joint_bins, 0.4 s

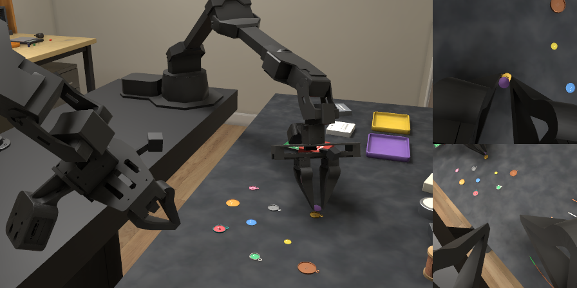R joints 20 -13 135 38 35 116, 355 -287 142, 31 49 -82, 84 -55 0, 45. L joints 43 54 51 10 56 154, 505 13 23, 15 -34 -93, -90 -43 1, 15. Camera 577 -705 430, -31 87 -39, 94 34 -1

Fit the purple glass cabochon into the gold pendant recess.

128 128 128 128 128 128 175 130 133 123 127 127 129 53
